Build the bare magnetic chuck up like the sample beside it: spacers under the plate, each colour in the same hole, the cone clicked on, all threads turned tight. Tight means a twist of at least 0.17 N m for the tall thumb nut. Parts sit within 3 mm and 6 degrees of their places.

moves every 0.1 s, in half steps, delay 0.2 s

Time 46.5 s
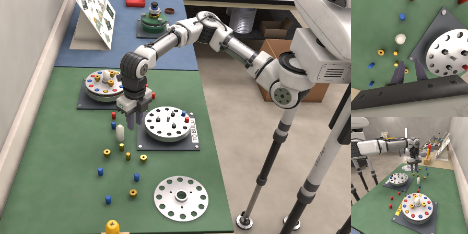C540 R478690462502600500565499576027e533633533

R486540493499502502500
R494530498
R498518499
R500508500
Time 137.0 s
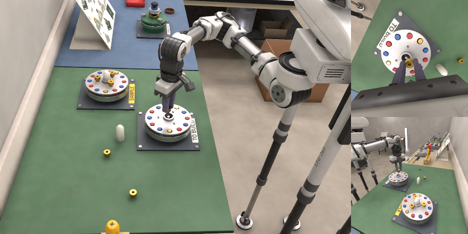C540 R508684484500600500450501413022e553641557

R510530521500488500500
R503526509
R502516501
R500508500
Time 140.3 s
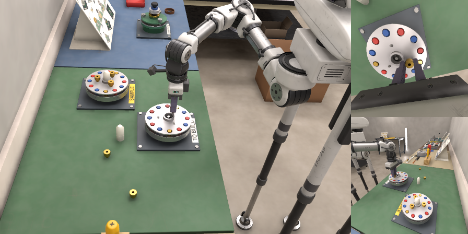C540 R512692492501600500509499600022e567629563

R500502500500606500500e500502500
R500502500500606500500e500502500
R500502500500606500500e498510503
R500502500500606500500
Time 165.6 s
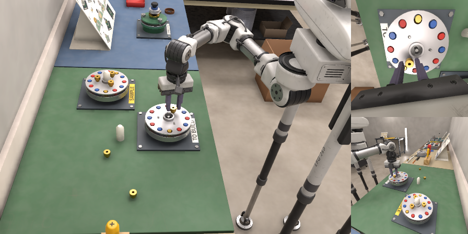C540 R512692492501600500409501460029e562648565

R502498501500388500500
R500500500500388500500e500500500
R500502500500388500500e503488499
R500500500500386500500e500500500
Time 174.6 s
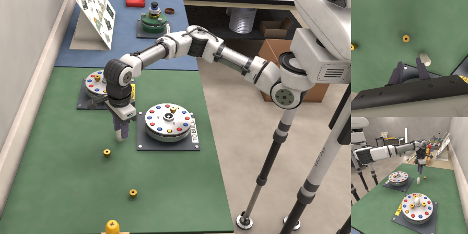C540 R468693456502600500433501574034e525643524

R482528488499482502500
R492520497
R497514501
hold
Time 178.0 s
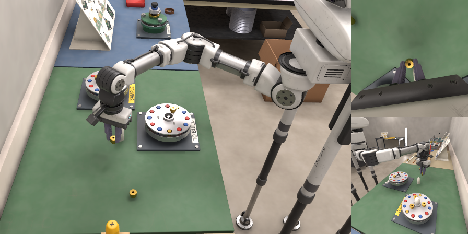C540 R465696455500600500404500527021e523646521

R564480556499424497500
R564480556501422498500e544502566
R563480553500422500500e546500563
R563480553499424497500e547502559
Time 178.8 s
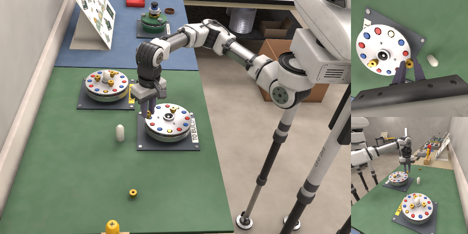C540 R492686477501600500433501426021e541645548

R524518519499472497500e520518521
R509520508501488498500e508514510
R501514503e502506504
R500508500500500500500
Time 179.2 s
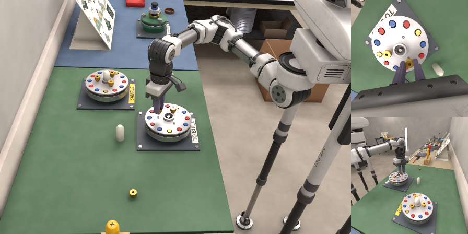C540 R499688483501600501458501409021e549644555

R500504500
hold
hold
hold
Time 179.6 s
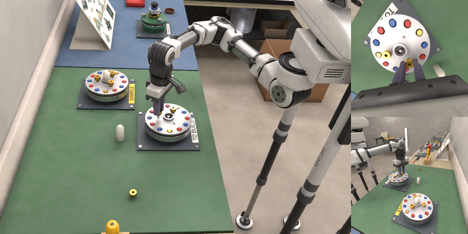C540 R499690483501600501458501409021e549645556

R500502500
R500506500
R500508500
R500510500
R500508500
R500506500
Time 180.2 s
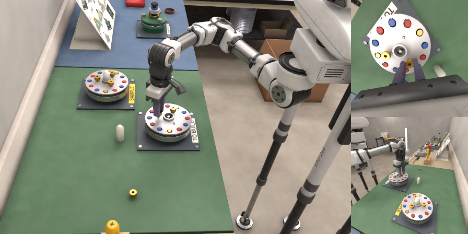C540 R499691483501600501458501409021e549646556

hold
hold
R500502500500546500500e503488499
R500502500500590500500
R500502500500612500500e506476499
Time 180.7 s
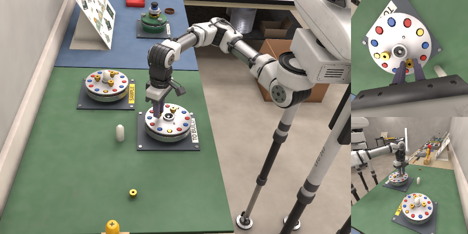C540 R499692483501600501458501409021e549646556

R500502500502612501500
R500502500502614501500e505470496
R500502500502614501500
R498502499500614500500e507470497
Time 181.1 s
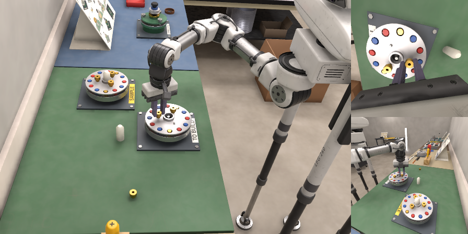C540 R499692483501600501409501459021e551642556

R498502499500614500500
R498500499502614501500e508466496
R498500499502612501500e509462494
R498500499501612503500
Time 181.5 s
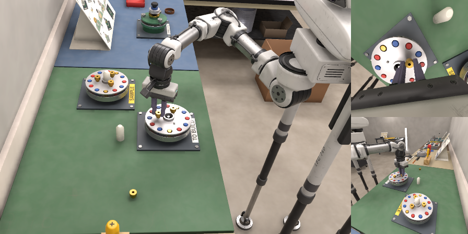C540 R499692483502600501408501540021e552636555

R498500499501614503500e506486499
R498500499502614501500
R497500501500614500500e501496498
R497500501501614503500e498512503
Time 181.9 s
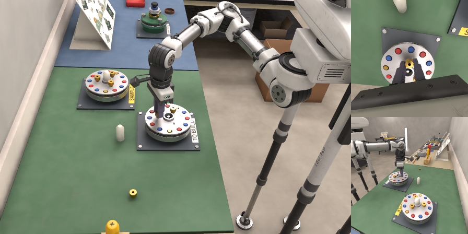C540 R499692483501600501466500594021e553630554

R497500501501614503500
R498500499500614500500e499504502
R497500501500614500500e500500500
R497500501502612501500
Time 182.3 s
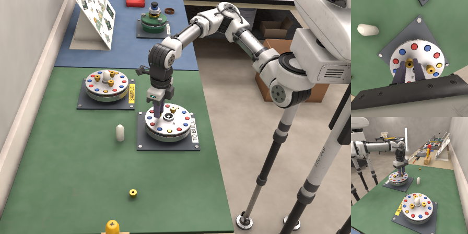C540 R499692483501600501546499589021e553631554

R499500502502614501500e501494498
R499500502502614501500e500500500
R499500502502606501510
R499500502502568501508
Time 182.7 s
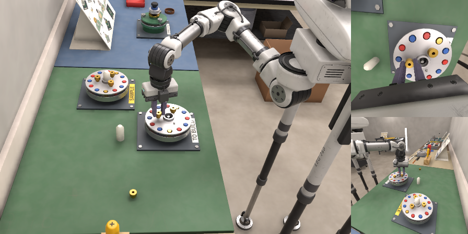C540 R499692483502600500596498527021e553630554

hold
R499500502502504501500
hold
hold
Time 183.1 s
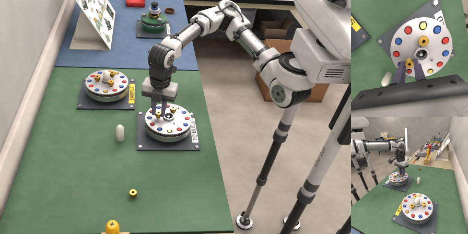C540 R499692483502600500597499477028e554629554

R501500498500492500500
R501500498500454500500
R500500500498414499500e494526505
R500500500498392499500
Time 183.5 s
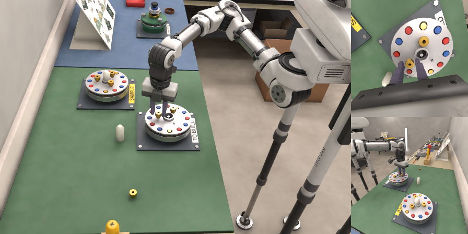C540 R499692483501600501598499479029e554629554

R500500500500388500500
R500500500500386500500e492530504
R500498500500386500500
R500498500500388500500
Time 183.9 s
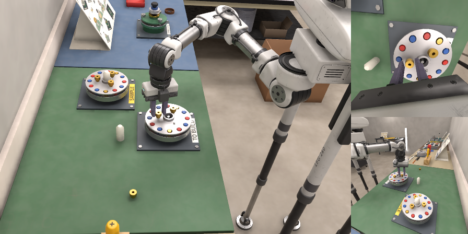C540 R499692483501600500588499547029e552635555

R500500500501388498500e492528502
R500500500501388498500
R500498500500386500500e492522497
R500500500500386500500
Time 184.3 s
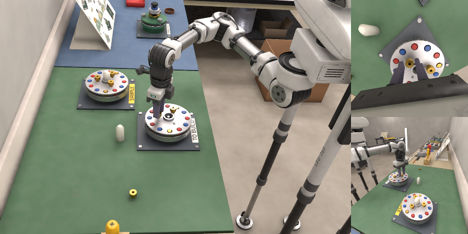C540 R499692483501600501527499596029e551641556

R500500500500388500500e494520498
R501500498498388499500
R501500498500386500500e496520499
R500502500500386500500e501490498
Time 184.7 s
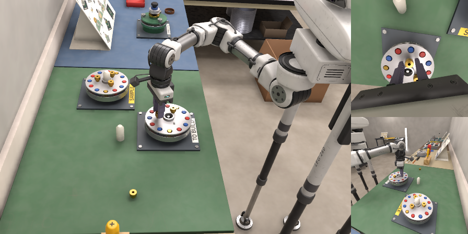C540 R499692483501600501448500585029e550646556

R500500500500388500500e503482499
R499498502500388500500
R500500500500386500500e497516501
R500502500500386500500e501490498
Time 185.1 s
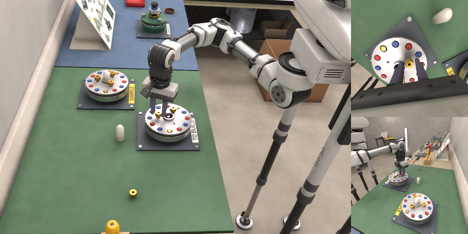C540 R499692483501600500402501520029e550647556

R500500500500388500500e503484499
R500498500500388500500
R500500500500388500500e496520499
R500502500500386500500e502498501
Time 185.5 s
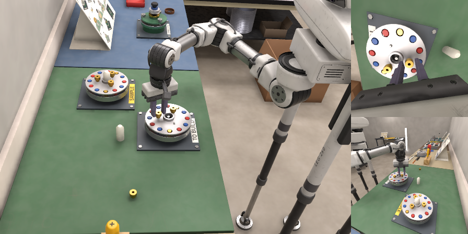C540 R499692483501600501418501442029e549647556

R500500500500386500500e504482501
R500498500500388500500e502496501
R500500500500388500500e495512497
R500502500498386499500
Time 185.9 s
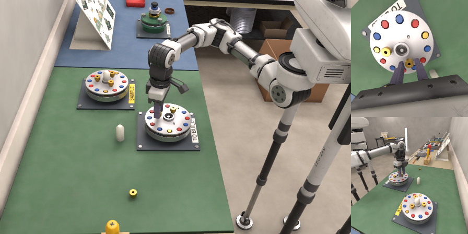C540 R499692483501600501486501401029e549647556

R500500500498394499500e497518501
R500500500500432500500
hold
hold
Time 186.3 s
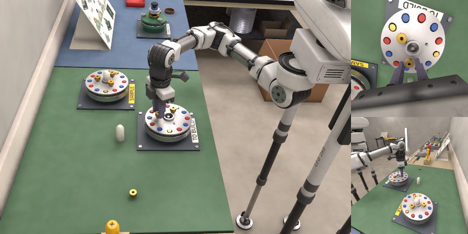C540 R499692483501600500561499421029e549651556

R500500500500500500471
hold
hold
hold
hold
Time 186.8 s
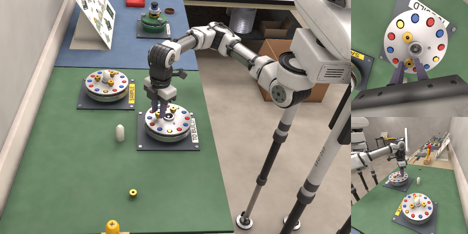C540 R499692483501600501570500429029e548651556

hold
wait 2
R500500500500546500500
R500500500500592500500e503484499
R500500500500612500500
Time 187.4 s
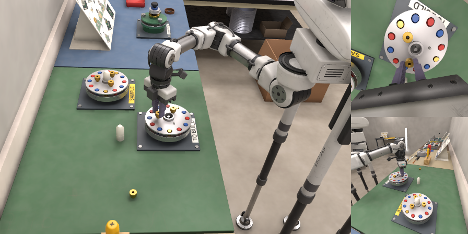C540 R499692483501600501570500429022e549651556

R500500500500612500500e506478502
R500500500500612500500
R500500500502612501500e504472498
R500500500502612501500
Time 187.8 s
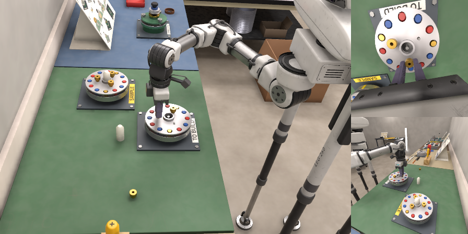C540 R499692483501600500505500400022e549647556

R500500500500614500500e507472500
R500500500500614500500
R500500500500612500500e508468498
R500500500500612500500
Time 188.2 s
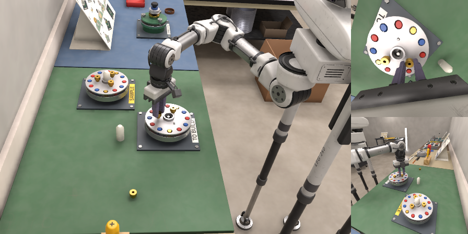C540 R499692483501600501431501427022e551642556

R500498500500614500500e506468495
R498498499500614500500e507464493
R498498499502612501500
R500498500502612501500e507466493
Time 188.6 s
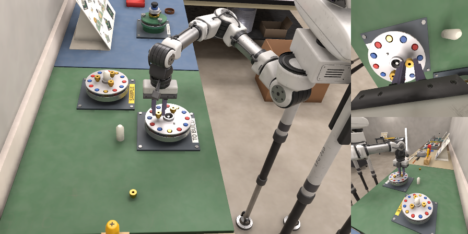C540 R499692483501600500400501501022e552636556

R500498500500612500500e504484498
R500498500500614500500e500498500
R500498500500614500500
R500498500502612501500e500500500
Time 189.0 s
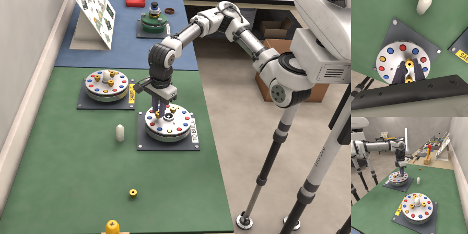C540 R499692483501600501432500573021e553630554

R500498500502612501500
R500498500500612500500e501494498
R500498500500614500500e499504502
R500498500502614501500
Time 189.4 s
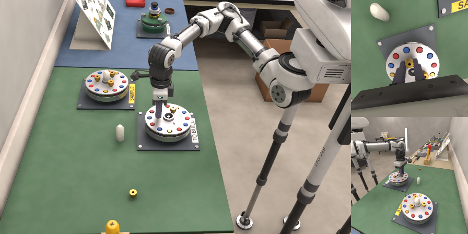C540 R499692483501600501506499600021e553630554

R500498500502612501500e500500500
R500498500502612501500e500502500
R500498500499614502500
R500498500499614502500e507472493
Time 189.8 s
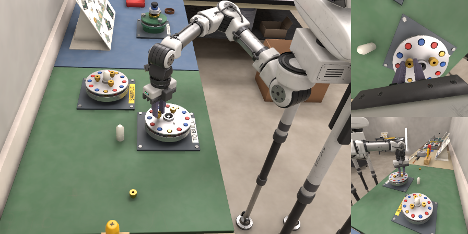C540 R499692483501600501577498564021e553630554

R498498499502606501510
R498498499502568501508
hold
hold
